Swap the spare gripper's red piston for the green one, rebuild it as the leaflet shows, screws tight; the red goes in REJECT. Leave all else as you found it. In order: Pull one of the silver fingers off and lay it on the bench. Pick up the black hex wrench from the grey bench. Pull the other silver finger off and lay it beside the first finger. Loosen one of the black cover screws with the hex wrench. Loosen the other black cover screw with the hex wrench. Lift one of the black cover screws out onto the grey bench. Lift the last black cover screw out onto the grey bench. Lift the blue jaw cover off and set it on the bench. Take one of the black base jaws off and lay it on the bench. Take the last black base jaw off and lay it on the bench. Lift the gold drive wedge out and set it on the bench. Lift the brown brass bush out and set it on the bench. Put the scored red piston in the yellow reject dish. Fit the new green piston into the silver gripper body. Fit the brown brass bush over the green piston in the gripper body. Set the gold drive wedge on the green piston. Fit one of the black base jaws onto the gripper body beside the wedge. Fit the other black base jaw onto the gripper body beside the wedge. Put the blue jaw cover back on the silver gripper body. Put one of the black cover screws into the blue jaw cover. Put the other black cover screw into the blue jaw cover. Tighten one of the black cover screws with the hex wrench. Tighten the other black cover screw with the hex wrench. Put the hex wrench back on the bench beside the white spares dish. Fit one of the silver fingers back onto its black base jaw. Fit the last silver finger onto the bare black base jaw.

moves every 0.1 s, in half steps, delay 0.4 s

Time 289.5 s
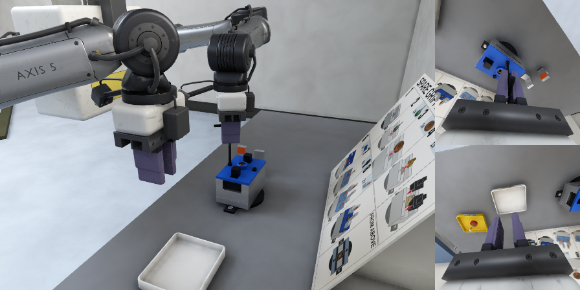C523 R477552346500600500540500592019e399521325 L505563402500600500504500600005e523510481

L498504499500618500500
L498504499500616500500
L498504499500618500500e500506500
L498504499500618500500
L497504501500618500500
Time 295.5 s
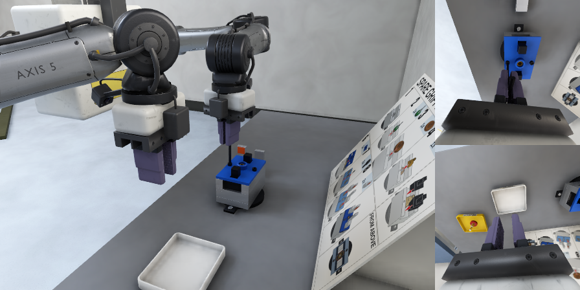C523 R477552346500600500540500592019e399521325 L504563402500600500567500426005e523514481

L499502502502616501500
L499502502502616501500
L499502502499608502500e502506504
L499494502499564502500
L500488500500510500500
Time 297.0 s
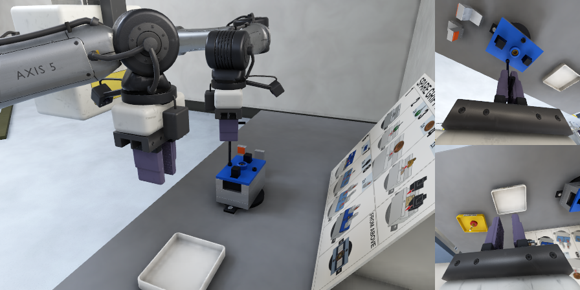C523 R477552346500600500540500592019e399521325 L504561402500600500506500400005e523515481

L502500501500382500500e498488499
L502500501500382500500
L502498501500382500500
L503500499500384500500e499490502
L502500501498384499500
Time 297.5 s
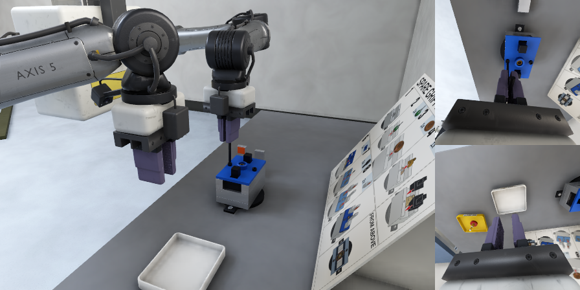C523 R477552346500600500540500592019e399521325 L504561402500600500589500455005e523512481

L502500501498382499500e499486502
L502500501500382500500
L502500501499382502500e497482501
L499500502499384502500
L501500503500392500500
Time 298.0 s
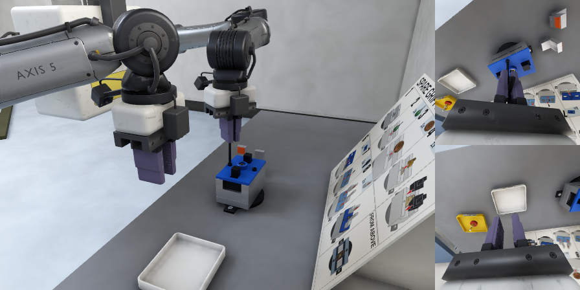C523 R477552346500600500540500592019e399521325 L505561402501600500578500563005e522509481

L499506502500428500500
L500512500
L500512500500506500500
L500506500500522500500
L500502500500518500500
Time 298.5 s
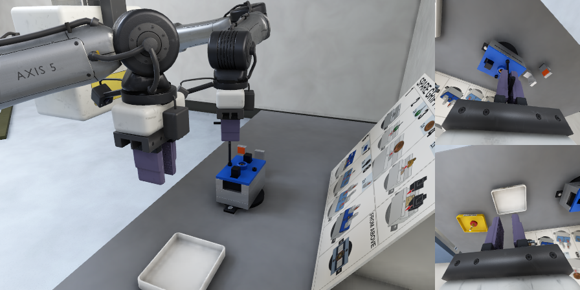C523 R477552346500600500540500592019e399522325 L505562402500600500496500600005e522506481

hold
hold
L500502500500528500500
L500502500500556500500e499500497
L498502499500568500500
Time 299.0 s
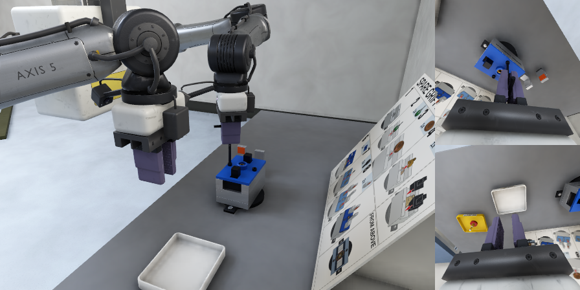C523 R477552346500600500540500592019e399522325 L505563402500600500493500600005e522508481

L499502497500568500500
L498502499500568500500
L498502499500570500500
L498502499500568500500
L498502499500568500500
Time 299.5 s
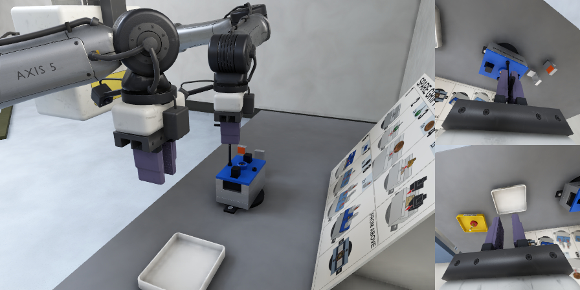C523 R477552346500600500540500592019e399521325 L505563402500600500529500596005e522508481

L498502499500568500500e500502500
L498502499500568500500
L498502499500568500500
L498502499500568500500
L498502499500568500500
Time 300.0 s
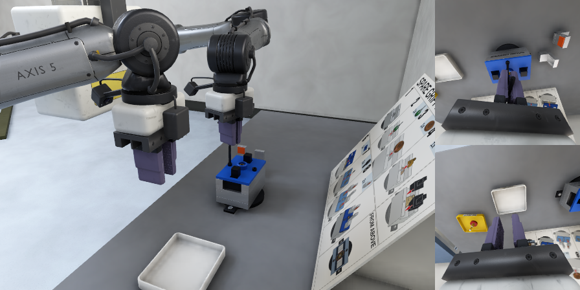C523 R477552346500600500540500592019e399521325 L505563402500600500579500561005e523511481

L498502499500568500500
L498502499500570500500e500502500
L498502499499570502500
L498502499499568502500
L498502499500566500500
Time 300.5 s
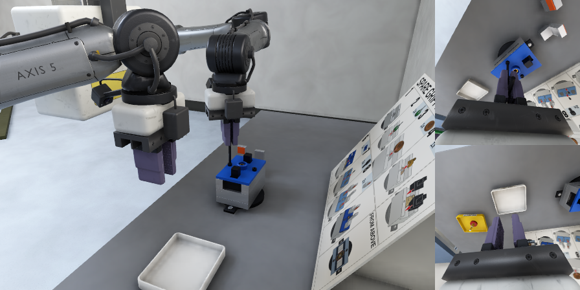C523 R477552346500600500540500592019e399521325 L504563402501600500600499506005e523512481

L498502499500552500500
L498502499500536500500
L499502502499528502500
L499502502499526502500
L499502502499524502500
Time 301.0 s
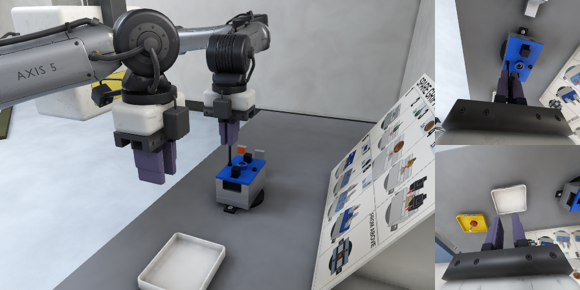C523 R477552346500600500540500592019e399522325 L504563402501600500586500450005e523514481

L498502499500524500500e500498500
L500500500500496500500
hold
hold
hold
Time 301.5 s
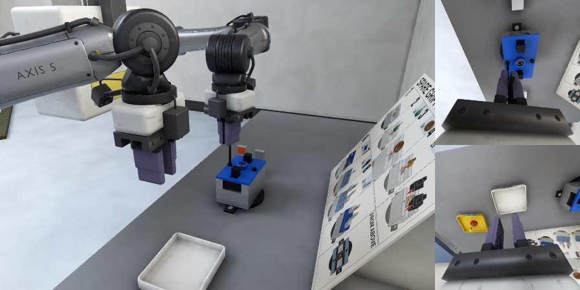C523 R477552346500600500540500592019e399522325 L504563402500600500575500433005e523514481

hold
L500498500500496500500
L500498500500492500500
L500496500500492500500
L500494500500494500500
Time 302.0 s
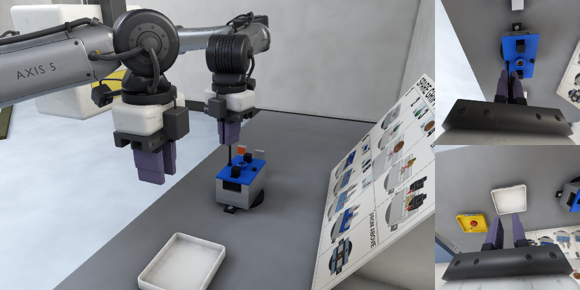C523 R477552346500600500540500592019e399521325 L504563402500600500576500435005e523514481

L500480500
L500466500499496502500
L499452502496486507500
L495450504491470511500
L493460508488456516500
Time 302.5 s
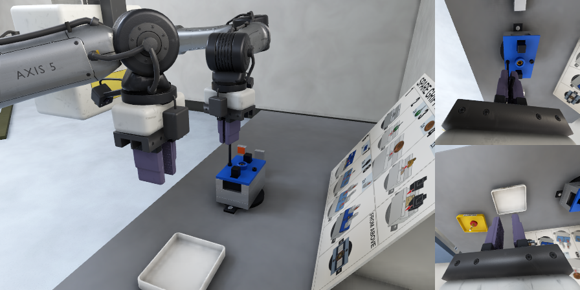C523 R477552346500600500540500592019e399521325 L504561402500600500579500439005e523513481

R501500503500498500505 L493476508484446519500
R505496512506488497500 L493486508482440522500
R506492525511474493500 L493488508481436524500e521512547
R512488539518460490500 L493492508481434524500e520510549
R514484550523448485500 L493492508481434524500e518512548
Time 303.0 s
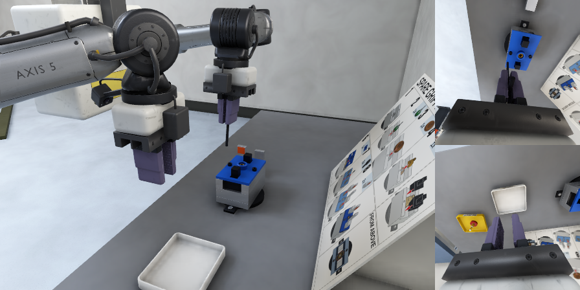C523 R477552346500600500540500592019e399521325 L503551403492599492591504459005e525510485

R516480556523444481500 L493492508482434527500e517512547
R516480556522444478500 L495492509483436529500e515514549
R518480557521444475500 L495492509484438535500e513518545
R518482557521444473500 L493494508487440541500
R516480556518446469500 L492492509489442547500
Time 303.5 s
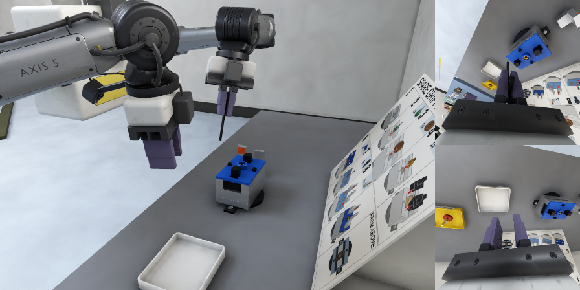C523 R480548356508598517503483598024e400522325 L501548405483593466595524519005e531514499

R516478556517448468500e504502500 L492490509488446548500
R516478556516448465500 L495492509490452545500
R516480556515450462500 L496496507493460540500
R517482554514452460500 L495498504496472530500
R515478553513452459500 L496496502498482520500
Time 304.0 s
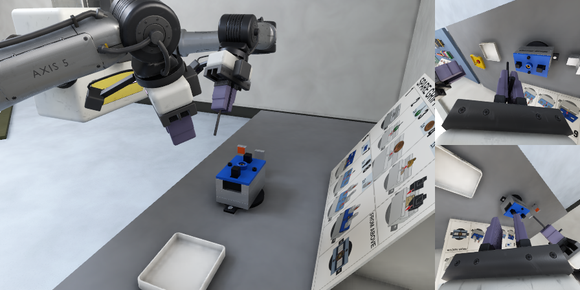C523 R484543371518590539451473583024e402525326 L499546407475579444558558557005e534520511

R515478549512458460500 L499498502499492509500
R512482542510466464500
R508488530508478475500
R503494518505486484500
R502498508
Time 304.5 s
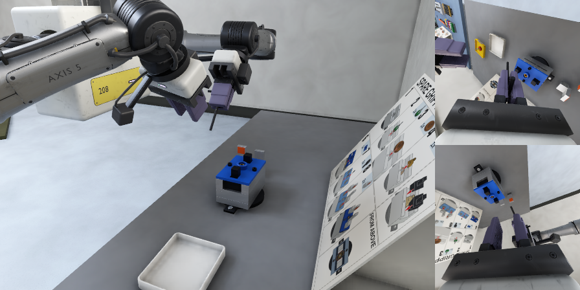C523 R488537385526577559415490551024e405528326 L499545408472571435529571565005e534524516

hold
R501500498500500500500
hold
hold
R505514515
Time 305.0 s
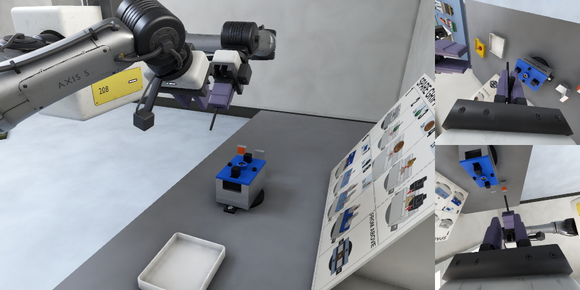C523 R489536389528571565408500540024e407530326 L499545408471571436529570565005e534524516

R512528528
R518542541
R520548544
R519552546e528520507
R519546543e530516508
